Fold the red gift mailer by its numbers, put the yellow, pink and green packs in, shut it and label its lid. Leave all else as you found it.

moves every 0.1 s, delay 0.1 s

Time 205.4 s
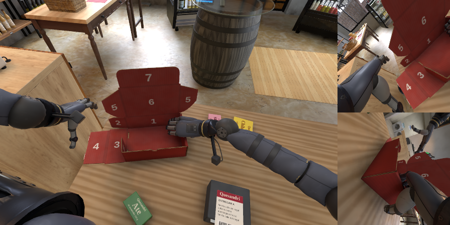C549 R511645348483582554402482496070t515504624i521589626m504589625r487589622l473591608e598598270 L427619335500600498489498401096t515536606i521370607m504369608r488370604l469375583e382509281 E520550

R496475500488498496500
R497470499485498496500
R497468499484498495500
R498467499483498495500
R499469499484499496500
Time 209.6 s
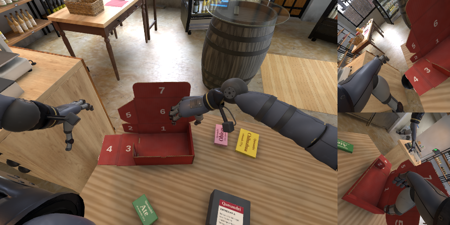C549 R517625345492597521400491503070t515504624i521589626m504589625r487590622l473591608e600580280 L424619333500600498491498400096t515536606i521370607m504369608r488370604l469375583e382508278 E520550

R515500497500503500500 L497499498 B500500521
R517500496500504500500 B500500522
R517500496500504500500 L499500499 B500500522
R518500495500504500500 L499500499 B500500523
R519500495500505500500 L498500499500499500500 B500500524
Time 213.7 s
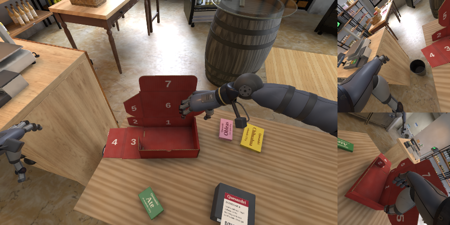C551 R524625344492597521401490505070t515504624i521589626m504589625r487590622l473591608e616575289 L397618304501600498523498403096t515536606i521370607m504369608r488370604l469375583e373508238 E500552

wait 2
Lt501500500
Lt520491506i501497499m500498501r500499500
Lt550458510i503493496m500492501r499497499l499500500
Lt564424496i504492495m500487500r497495499l497501501
Lt546399474i504492493m500484496r496489495l493502502
Lt502400459m500487494r496489494l492502501
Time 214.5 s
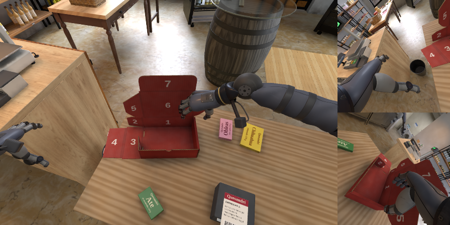C551 R524625344492597521401490505070t515504624i521589626m504589625r487590622l473591608e616575289 L397618304501600498523498403093t584466605i525362601m504355607r485363602l466376584e373508238 E500552

Lt473431469i502496497
Lt477470488
Lt486493501i501504505m501510509r499503503l499500500
Lt491507511i502513512m501558524r501529520l500508508
Lt484514516i502526519m501602499r505583515l507551520
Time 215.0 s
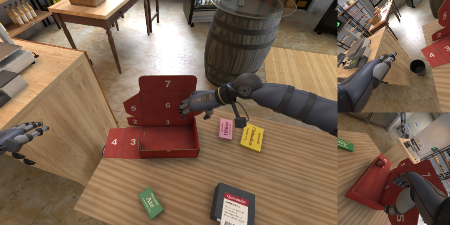C551 R524625344492597521401490505070t515504624i521589626m504589625r487590622l473591608e616575289 L397618304501600498523498403023t559402580i527363604m505365616r483363605l460379587e373508238 E500552

Lt477519515m501596456r507602473l516582495
Lt479512508m501554443r506572444l516571464
Lt486507504i500507504r503526450l514534454
Lt494503499i500506503l506505474
Lt498503501i500505503m500500494r500500494l501500492
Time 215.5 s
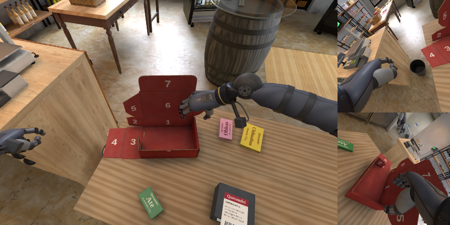C551 R524625344492597521401490505070t515504624i521589626m504589625r487590622l473591608e616575289 L397618304501600498523498403000t533420595i529387620m506461569r490463564l478463560e373508238 E500552

Lt500502500m500499495r500499495l500500495
L502501501500501500500l500499496
L505503503500502500500i500501500l500500498
L509505505501504500500l500500499e493513501
L513507508502506499500e489520500
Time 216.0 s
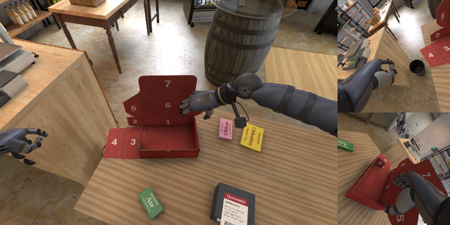C551 R524625344492597521401490505070t515504624i521589626m504589625r487590622l473591608e616575289 L399619305501600499520498402000t533421595i529390621m506460564r491462559l478463555e371511239 E500552

L518508510502508499500e487526502
L522510511502510500500e485532503
L526511513503511500500e484538503
L528510515504511499500e486545503
L530509516504511499500e488549504
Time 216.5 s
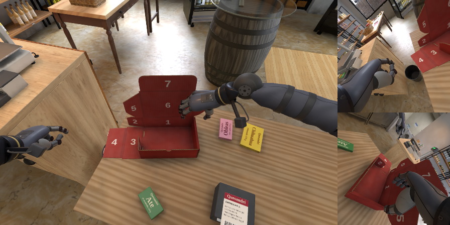C551 R524625344492597521401490505070t515504624i521589626m504589625r487590622l473591608e616575289 L411625312502600503502503400000t533421595i529390621m506460564r491462559l478463554e364530240 E500552

L532507516505512499500e492552505
L533505516506512499500
L533504515506510500500
L532502514506509500500
L530500514506509499500e507555502
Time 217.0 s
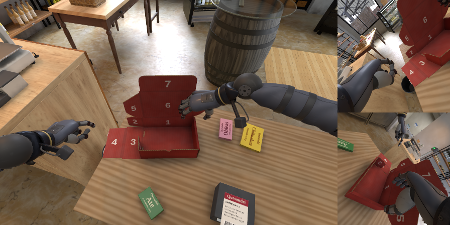C551 R524625344492597521401491505070t515504624i521589626m504589625r487590622l473591608e616575289 L429627321505599512482513403000t533421595i529390621m506460564r491462559l478463554e362560242 E500552

L527499513505508499500e510553501
L524498511505507500500e513550500
L521497510505506500500e515545499
L518497508504505500500e516539499
L515497506503505500500e515533499
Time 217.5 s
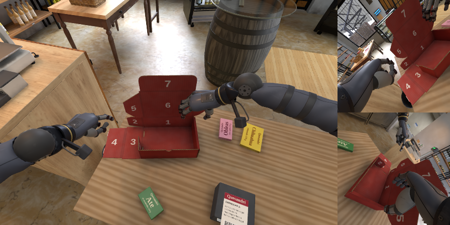C551 R524625344492597521401490505070t515504624i521589626m504589625r487590622l473591608e616575289 L441626327507598520470521407000t533421595i529390621m506460564r491462559l478463554e369586242 E500552

L512498505502504500500e514527499
L509498504502502499500e512521499
L506499502502501499500e508514498
L503499501501501500500e505508499
hold
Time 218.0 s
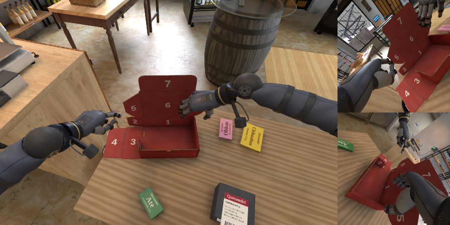C551 R524625344492597521401490505070t515504624i521589626m504589625r487590622l473591608e616575289 L446625329509597523465524409000t533421595i529390621m506460564r491462559l478463554e374596242 E500552

hold
hold
R487516497494497498500
R474531495488493496500
R469538495486492495500
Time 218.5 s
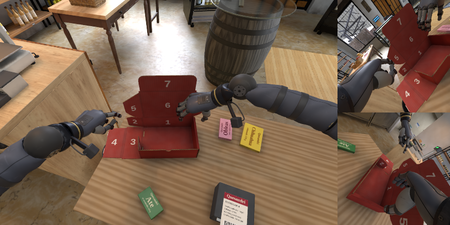C551 R519631343494599512400494501070t515504624i521589626m504589625r487590622l473591608e610579294 L446625329508597523465524409000t533421595i529390621m506460564r491462559l478463554e374596242 E500552

R472540495488493495500 L499501501
R483543496493496497500
R495546498
R501545499500500500500
R501541500
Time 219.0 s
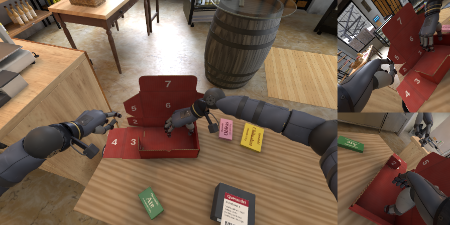C551 R511655341498600500400498495070t515504624i521589626m504589625r487590622l473591608e597589298 L446625329509597523465524409000t533421595i529390621m506460564r491462559l478463554e374596242 E500552

R500532500
R499523500
R500517500
R501515500 L502502501
R502514499 L510514511
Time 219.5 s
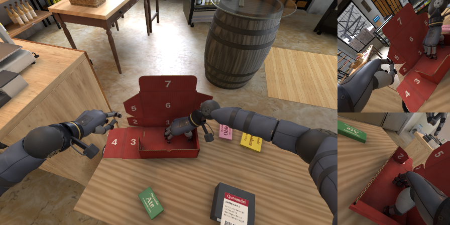C551 R511666342498600501400498495072t515502624i521589626m504588625r487590622l473591608e593594298 L446626330509597523465524409000t533421595i529390621m506460564r491462559l478463554e375597243 E500552

R503514499 L519527523
Rt500504501i500501500 L518528529
L511522529500501500500
Rt499506501m500502501 L500511529
L492503529
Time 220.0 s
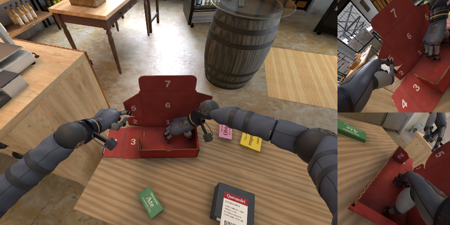C551 R511666342499600501400499495072t516502624i521589626m504588625r487590622l473591608e593594298 L452637343509597523465524410000t533421595i529390621m506460564r491462559l478463554e385608252 E500552

Rt499506500i499501499 L492502531
Rt498507500m500502500 L495505533
L499507534i499499500
Rt498508501m500503501 L503508531
Ri500500501 L503506519
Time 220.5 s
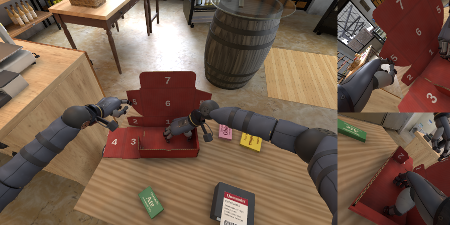C551 R511666342499600501400499495072t516502624i521590625m504589624r487590622l473591608e593594298 L450639359509597523464525410000t533421595i529392622m506460564r491462559l478463554e390609263 E500552

Rt498508501 L501502505i499497499
Rt498509501 L498497482
Ri501499500 L495496466499500500500
L487508471496501498500i501497499
Rt498506500i501500500m500501501 L480523486493503495500i501499499
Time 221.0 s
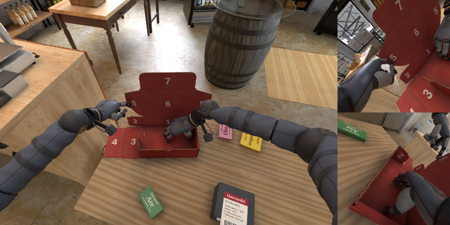C551 R511666342499600501400499495072t516503624i521590625m504590625r487590622l473591608e593594299 L448639350510597521464523410000t533421595i528389621m506460564r491462559l478463554e385606256 E500552

Rt499508500i500498500m500499500 L475535501490504493500i501501500
Rt500511500i500496500m500497500 L474539510489503493500
Rt500511500 L484532517487499495500
Rt500509500m500499500 L499523519486496497500
Rt499508501i500498501 L515512510488498499500
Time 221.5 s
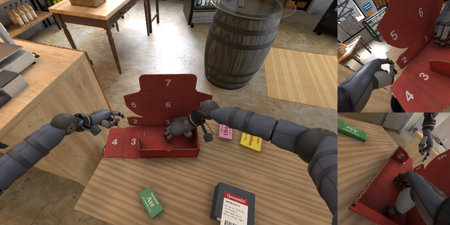C551 R511666342499600501400499495072t516502624i521589625m504589625r487590622l473591608e593594298 L440656353521598500465508407000t533421595i529390621m506460564r491462559l478463554e384603260 E500552

Rt499507501 L521504497492501501500
Rt499506501i499499500 L517498483498506505500
Rt499505501m500500501 L511495474502510509500
L513493473505511511500
L522493478505510511500
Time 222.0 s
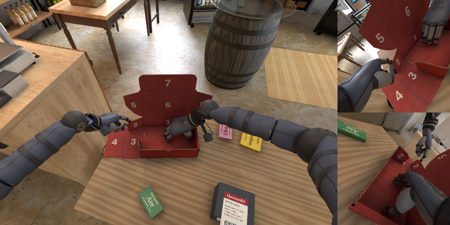C551 R511666342499600501400499495072t516501624i521588625m504587625r487590622l473591608e593594299 L448654343509599496454501411000t533421595i529390621m506460564r491462559l478463554e384603260 E500552

Rt499505500 L530494485504506512500
L534495491502500512500
L536495497501494511500
L536496503500490509500
L535498508500486506500
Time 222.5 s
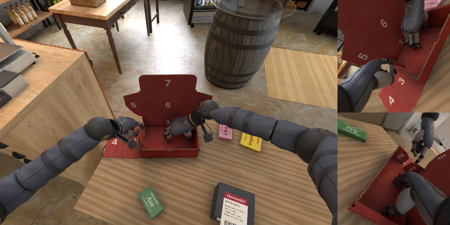C551 R511666342499600501400499495072t516501624i521588625m504587625r487590622l473591608e593594298 L464651338489599500458495410000t533421595i528391621m506460564r491462559l478463554e397613267 E500552

Rm500502500 L532502512502484504500
L527505515504483501500
L522506516505484499500
Rt499504501 L512505511503490499500
L502502504501498500500
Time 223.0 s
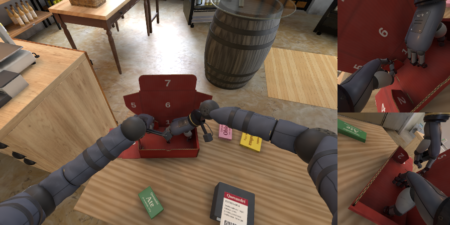C551 R511666342499600501400499495072t516502624i521589625m504588625r487590622l473591608e593594298 L477652343487599502484500401000t533421595i529391621m506460564r491462559l478463554e415621272 E500552

L487499496498507501500
L475497490495514500500i500498500
L468496489495516498500
Rm500501501 L466497492496516497500
L463499497497516494500i500501500e453472485
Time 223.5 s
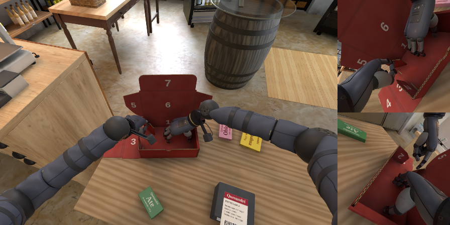C551 R511666342499600501400499495072t516501624i521589625m504588625r487590622l473591608e593594299 L464651338488599499463495407000t533421595i529389621m506460564r491462559l478463554e399614267 E500552

L461500501499515492500e453468483
L463498501502515491500
L466495498504515492500
L468493496505514493500
L469493495505514493500
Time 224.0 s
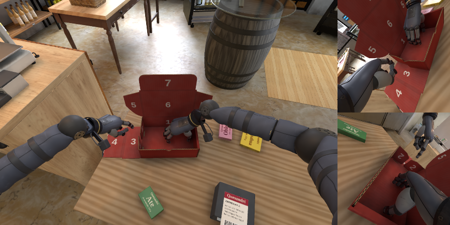C551 R511666342499600501400499495072t516501624i521588625m504588625r487590622l473591608e593594298 L446648337503600505438506422000t533421595i529390621m506460564r491462559l478463554e377596256 E500552

L469493496505515493500
R504514499 L471493497505514493500
L482496500504508495500
L494499502
hold
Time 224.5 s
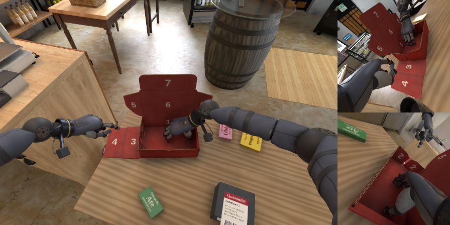C551 R511666342499600501400499495072t516501624i521588625m504588625r487590622l473591608e593594299 L434645335514598512426518436000t533421595i529390621m506460564r491462559l478463554e368582251 E500552

hold
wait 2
L501502503
hold
L501502503
hold
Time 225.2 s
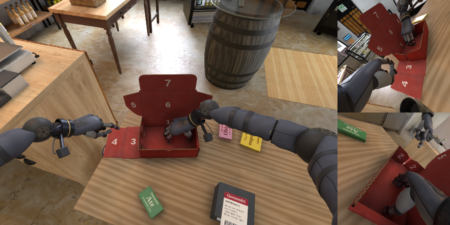C551 R511666342499600501400499495072t516501624i521588625m504588625r487590622l473591608e593594298 L434645335514598512426518436000t533421595i529390621m506460564r491462559l478463554e368583251 E500552

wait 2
Lt500502502i499500500
Lt499516516i497501501m500502511r500502504l500500501
Lt494542529i495502502m499490541r500504524l502505511
Lt489569528i494504503m499459557r498475557l500494540
Lt487568515i495504502m498435547r496438558l496460552
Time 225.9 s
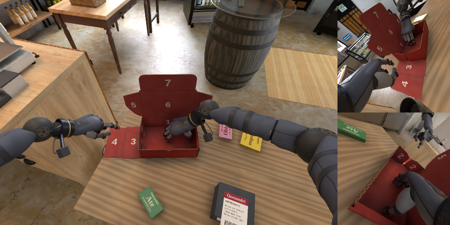C551 R511666342499600501400499495072t516501624i521588625m504588625r487590622l473591608e593594298 L434645335514598512426518436007t530447617i525391623m506460591r491467574l479467561e369583251 E500552

Lt487551501i497503501m499444521r498435536l493430534
Lt492528495l496443510
Lm500489499r500482498l497472495
Lr500489498l499491496
Li500497499l499494497
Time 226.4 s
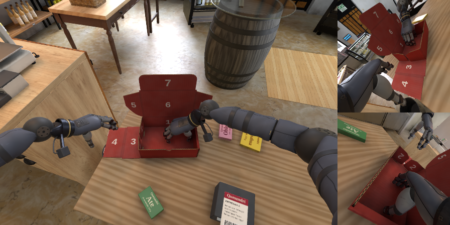C551 R511666342499600501400499495072t516501624i521588625m504588625r487590622l473591608e593594298 L434645335514598512426518436096t516511623i521397625m504395626r488398623l473401605e369583251 E500552

L500502503500504499500t499488501i500506500m500508499r500507499l499506503
L497503504501510497500t499482502i500511501m500512500r500512500
L496502506502515494500t500484501i500513500m500512500r500512500
L496502507503516493500t500487500i500511499m500512500r500512500l500511502
L496503506503517493500t500488500i500510500m500512500r500512500l500512501
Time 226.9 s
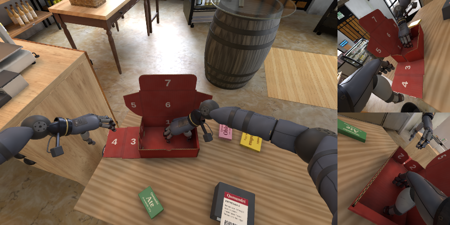C551 R511666342499600501400499495072t516501624i521588625m504588625r487590622l473591608e593594298 L433645336522597511418524449073t515495624i521409626m504406625r488406622l472407608e371586252 E500552

L496503506503517493500t500493500i500512500m500512500r500512500l500512501
L496503507503517493500t500495500i500506500m500511500r500510500l500505500
L496503507503517493500t500497500i500505500m500505500r500505500l500503500
L496506507502516493500t500497500i500503500m500504500r500503500
L495509507502516493500t500501500i500501500m500501500
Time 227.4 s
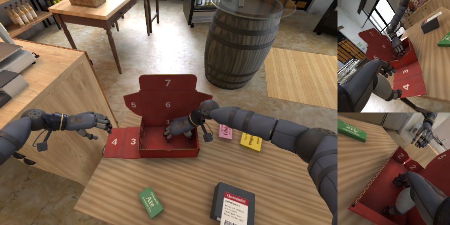C551 R511666342499600501400499495072t516501624i521588625m504588625r487590622l473591608e593594298 L432646338538592508410539479049t515485624i521421625m504422625r488422622l472421609e378596260 E500552

L496515507502514494500t500494500i500504500m500503500
L498523507501508496500t500498500i500502500m500501500
L499528506500504498500t500491499i500505500m500502500
L498530506500503498500t500501500i500499500m500499500
L498530507500503498500
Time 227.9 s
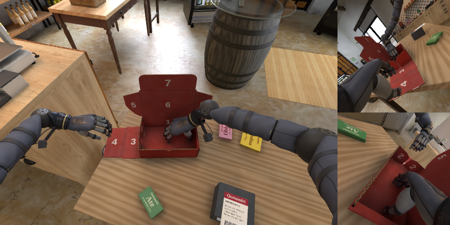C551 R511666342499600501400499495072t516501624i521588625m504588625r487590622l473591608e593594298 L430656341547588503412547496039t515479624i521426625m504424625r488423622l472421609e388603270 E500552

L498530507500502498500m500499500
L498525506500502498500
L499513504
hold
L500501501499500501500
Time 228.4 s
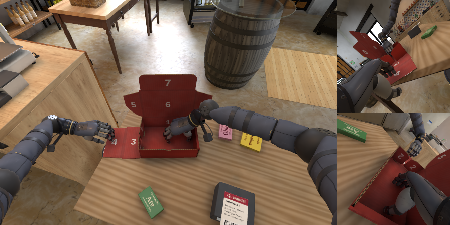C551 R511666342499600501400499495072t516501624i521588625m504588625r487590622l473591608e593594298 L429667342551586501414551499044t515482624i521424625m504423625r488423622l472421609e395606277 E500552

hold
hold
L506502502t500495500i500505500m500505500r500505500l500506500
L512502502e499500497
L513502502t500495500i500505500m500505500r500505500l500505500
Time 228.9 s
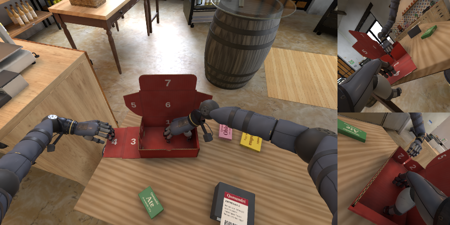C551 R511666342499600501400499495072t516501624i521588625m504588625r487590622l473591608e593594298 L431667342550586501414550499039t515480624i521426625m504426625r488425622l472425609e395606276 E500552

L511501502t500496500i500505500m500505500r500505500l500505500
L509500502t500496500i500505500m500505500r500505500l500505500
L507497502500500499500t500496500i500505500m500505500r500505500l500505500
L503494502500500498500t500501500i500505500m500505500r500505500l501505500
L500492501500500498500i500505500m500499500r500505500l501505500
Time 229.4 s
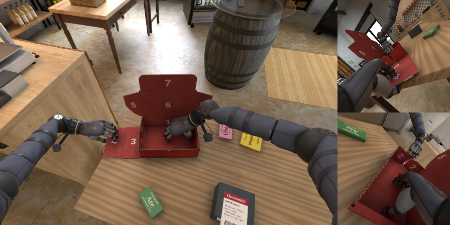C551 R511666342499600501400499495072t516501624i521588625m504588625r487590622l473591608e593594298 L436666342551586501414551499027t515475625i521434625m504433625r488433622l472432609e395607275 E500552

L501490500500500497500i500505500r500505500l500505500
L504490499499500496500i500505500r500505500l500505500
L507491499499500495500i500505500r500505500l500505500
L509491498500500495500t500499500i500506500r500505500l500505500
L510491498500500494500i500506500r500505500l500505500
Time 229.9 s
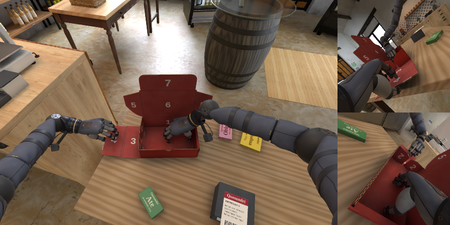C551 R511666342499600501400499495072t516501624i521588625m504588625r487590622l473591608e593594298 L438661341557582501418557499027t515478625i521441626m504432625r488441622l472440609e393607272 E500552

L509492498500500495500i500506500r500505500l500505500
L506496500500500497500t500496500i500502500r500501500l500501500
L502500501t501491499i500502499m500502500l500498500
Lt501487497i500503497m500503499
L502499502499500501500t501487497i500504498m500503499
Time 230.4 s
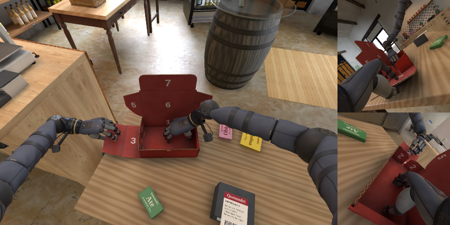C551 R511666342499600501400499495072t516501624i521588625m504588625r487590622l473591608e593594298 L441657340562579501421562499019t515474624i521448625m504433625r488444622l472443609e393608271 E500552

L508486502499500507500
L516473501499500513500t501493499i500503500m500503500r500502500l500502500
L523470500500500517500e478480495
L526473501500500518500i499504499m500503500r500503500
L528476502499500518500t501493499i499505499m500503500r500503500l500502500
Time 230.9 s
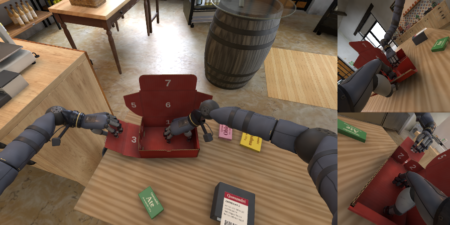C551 R511666342499600501400499495072t516501624i521588625m504588625r487590622l473591608e593594298 L447647339544590501410544499007t515466623i521451624m504437625r488446622l472444609e385600269 E500552

L530479502499500518500t501493498l500502500
L534483502500499518500t502492498i500506498m500502500r500502500l501503500
L539487502499500518500t502491498i500507498m500502500r500503500l501503500
L541491503499500518500
L542496503499500517500m500502500
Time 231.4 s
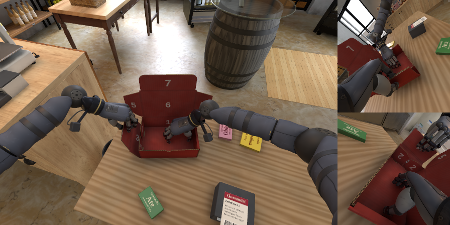C551 R511666342499600501400499495072t516501624i521588625m504588625r487590622l473591608e593594298 L464637340511599500401511499004t515465623i521452625m504441625r488450622l473448609e389595282 E500552

L542500502499500517500t502491498i499508497r500502499l500502500
L539503502499500516500
L525503502500500509500t502490497m500501500l500501500
L511501502t503486496i499504498l500501500
hold
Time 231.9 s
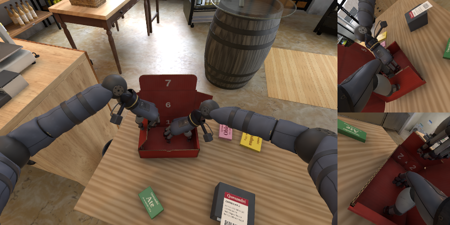C551 R511666342499600501400499495072t516501624i521588625m504588625r487590622l473591608e593594298 L479638340485599500401485498009t514472625i521455624m504442625r488452621l472450609e401595294 E500552

L504500502499500499500
L504500502
L502500502499500498500t502486497i500501500
L489498502499500494500t501495499i500500501
L474496502500500489500t500501500i500499500m500499500r500499500l500499500
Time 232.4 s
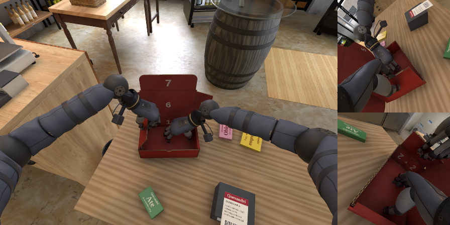C551 R511666342499600501400499495072t516501624i521588625m504588625r487590622l473591608e593594298 L479637340487599500401487498009t514473625i521456623m504443625r488452621l472450610e400595293 E500552

L465496502500500486500t500504500i500498501m500497500r500497500l500497500
Rt499505500 L462496503499501484500t500505500i500497501m500496500r500496500l500496500
L463494505499500483500t500505500i500496501m500495500r500495500l500495500
L465493506500500482500t500508499i500483502m500488501r500483501l499482500
L464495505500500482500t500513499i500472502m500481501r500474501l500478500
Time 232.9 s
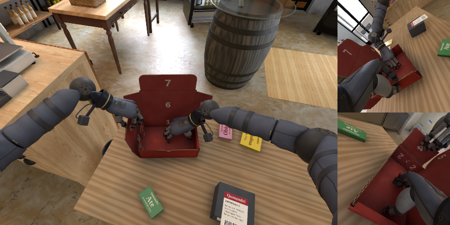C551 R511666342499600501400499495072t516501624i521589625m504588625r487590622l473591608e593594298 L461633340515599501401515498018t514478625i521452625m504438624r488447621l472445609e385594278 E500552

L461499504500500482500t501518499i500466501m500477501r500470500l501473500e486499478
Rt499504500 L455507503500500484500t501516499m500482500r500479500l500477499e490500481
L451515502500500486500t500509500i500484499r500487499l501485499e494503485
L451521502499500488500t500501500r500494500
L454524502499500489500l501498499
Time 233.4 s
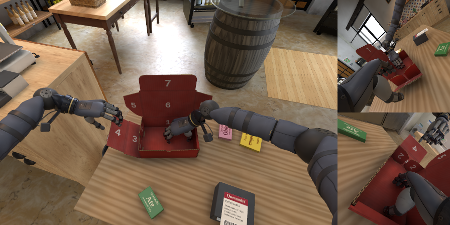C551 R511666342499600501400499495072t516502624i521589625m504589625r487590622l473591608e593594298 L438636341544590501410544498070t515498624i521413626m504412625r488412622l472410609e381595268 E500552

L459530502500500493500
L467537501501500497500r500499500
L484541501503499500500
L502541501504498502500l499497499
L519528501504498501500
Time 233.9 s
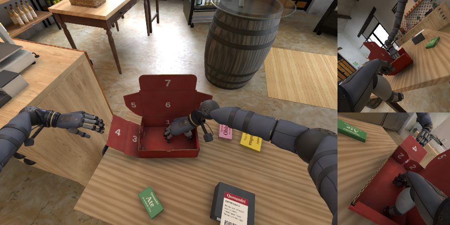C551 R511666342499600501400499495072t516502624i521589625m504589625r487590622l473591608e593594298 L422653341553585505415553499070t515496624i521411626m504411625r488410622l473411609e386602269 E500552

L531512502503498497500e505510493
L535501502504497493500e505510491
L534498501504497490500e508513489
L534496501505496488500e510515488
L534494501505495488500e510516488
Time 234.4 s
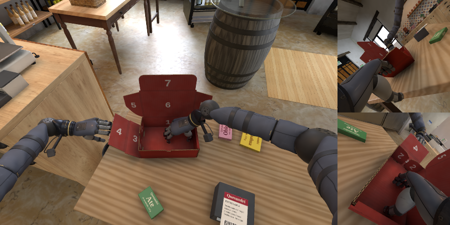C551 R511666342499600501400499495072t516502624i521589625m504589625r487590622l473591608e593594298 L439657341561578514422562499070t515496624i521411626m504411625r488410622l473411609e390608265 E500552

L534493501505495489500e511515487
L534494501505496490500m500499500e512515489
L534494501505496492500e513514490
L535494502504496494500e513512490
L534494502502497495500i500498500e512511493
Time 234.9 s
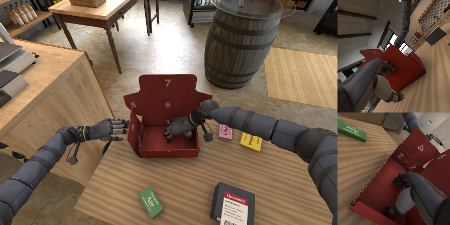C551 R511666342499600501400499495072t516502624i521589625m504589625r487590622l473591608e593594298 L458652341573563527434575499069t515496624i521412626m504411625r488410622l473410609e397616258 E500552

L533494501502497495500e512510495
L534495501i500491500
L531497501501499500500i501493499
L518499502
hold
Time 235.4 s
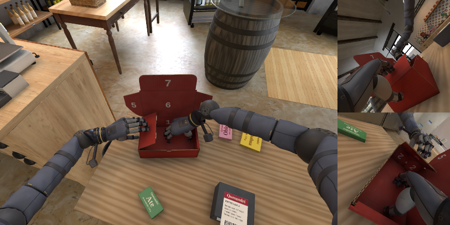C551 R511666342499600501400499495072t516502624i521589625m504589625r487590622l473591608e593594298 L473648341575558532439579500073t515497624i521408625m504410625r488410622l473410609e401620257 E500552

hold
Li500501500
L502503502t500499500i500506501m500504500r500504500l500503500
L503504502500499505500i500508501m500505500l500504500
L504505503501499509500m500505500r500504500l499503500
